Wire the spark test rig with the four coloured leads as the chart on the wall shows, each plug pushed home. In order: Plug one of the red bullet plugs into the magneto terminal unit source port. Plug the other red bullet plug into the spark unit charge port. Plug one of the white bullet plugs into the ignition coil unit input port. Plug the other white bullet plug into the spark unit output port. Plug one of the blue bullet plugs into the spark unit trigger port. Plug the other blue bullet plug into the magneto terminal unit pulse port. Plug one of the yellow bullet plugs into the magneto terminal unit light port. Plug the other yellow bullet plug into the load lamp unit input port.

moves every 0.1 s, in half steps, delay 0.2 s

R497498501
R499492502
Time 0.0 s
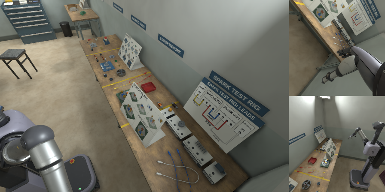C547 R462697267500600500584500555081t513490603i518589604m503590605r489590602e410613304

R499478502e500482500
R499460502e500464500
R497446501e501450498
R497446501e501448498
R497456501e503454497
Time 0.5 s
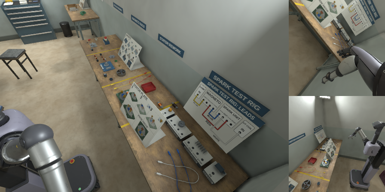C547 R462694267500600500584500555081t513490603i518589604m503590605r489590602e410611305

hold
hold
hold
hold
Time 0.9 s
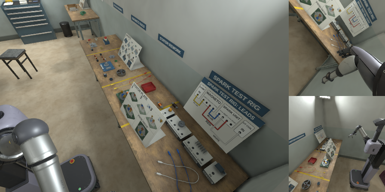C547 R462686267500600500584500555081t513490603i518589604m503590605r489590602e410603304

hold
R497496501
Ri499500500m500494500r500499500
Ri497500500m500472495r500483501
Ri496500500m501453477r501456489
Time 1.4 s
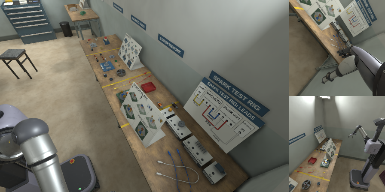C547 R462686267500600500584500555081t513490603i518589604m503589605r489590602e410603304

Ri496500500m502457464r502447464
Rm502477467r502465456
Rr501488467
Rm500498493
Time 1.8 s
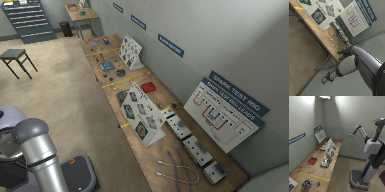C547 R462686267500600500584500555062t513490603i513589604m505540577r491537580e410603304

Rm500499495r500500495
R500496506500498500500t500504501i500493501
R511488525497490495500t500509500i500486495
R523476550497478491500t500512495i500485489
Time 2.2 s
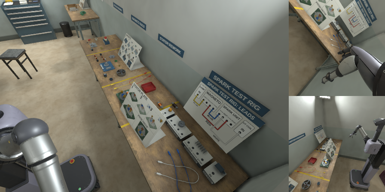C547 R462686267500600500584500555060t513490603i513588604m505536564r491533556e410602304

R534462575495468484500t500513489i500488487
R541452592494460479500t500512488i501491492
R543448603493454477500t500511491i501490497
R545446606492452474500t501511495i501490499
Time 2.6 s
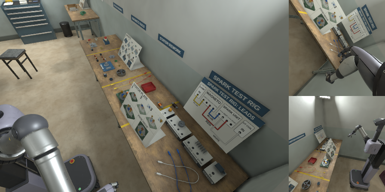C547 R467682276506600498576497565035t513505597i513569593m505536562r491533556e409601308

R541448603491456476500t501509498i500495500
R536452592493462477500t501504500i501496500
R526460579494468481500t500501500i500498500
R521466562495474484500
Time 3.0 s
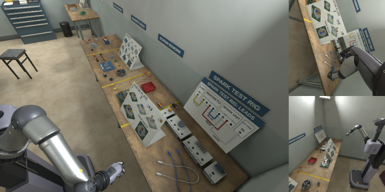C547 R475673293521598497555491583018t514517590i514559592m505536562r491533556e406598315

R512478540498482489500t500503500e492494504
Rt500501499i500498499
Rt500506498i501492497m500500498r500500498
R497498501500500500500t500501500i500498500m500501500r500500499
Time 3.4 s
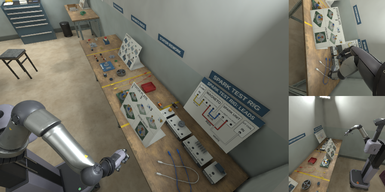C547 R479668303530595498541490591015t514519591i514558592m505536562r491533556e404597319

Rt501507499i501495499m500500499r500500498
Rt500500501i499504502m500500501r500500501
Rm500500501 B504500503
Ri499504501 B512499509
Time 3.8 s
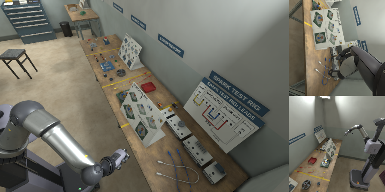C547 R480668303530595498540489591008t514524590i515553590m505536561r491534554e403597318

B521498516
B529498523
B536498529
B544498534
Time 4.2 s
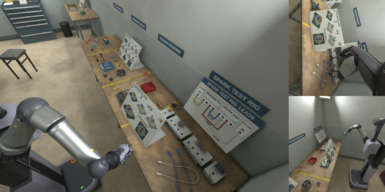C547 R485667311531595499537489592012t514522590i514557592m505536562r491534556e408597322

B550498539
B556498544
B561498548
B566498551
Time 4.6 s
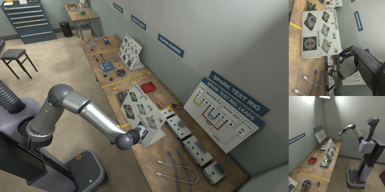C547 R503668338530595502527489596012t514522590i514557592m505536562r491534556e423597340

B569498554
B571498556
B572498556
B572498556
